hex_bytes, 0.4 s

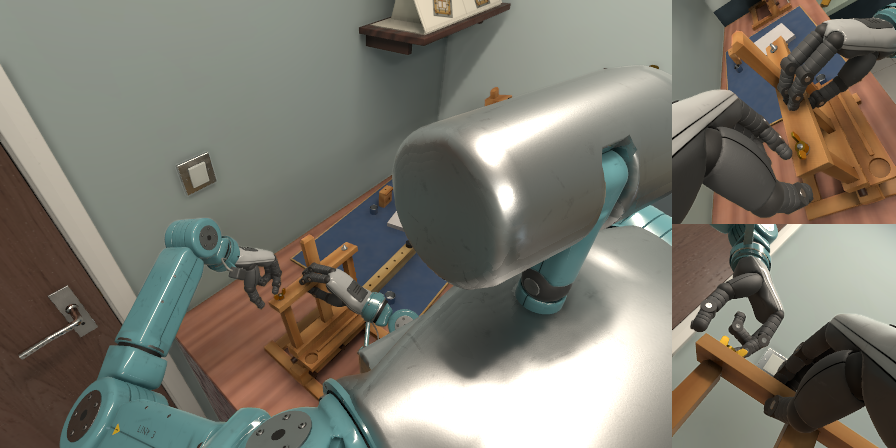R -99 644 572, -83 36 43, -30 -93 21, 8, tips 13 36 124, 18 58 125, 4 59 125. L -176 623 531, 9 98 -20, -51 -13 -85, 17, tips 15 -24 125, 15 -69 125, 6 -43 74. Base. Camera 1696, -4 64 77, 100 6 0

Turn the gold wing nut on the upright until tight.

800800800800800800FFF8107FF80180080080080180581A8AA78B7F4800800800D1E800800800800800800800800800800800800
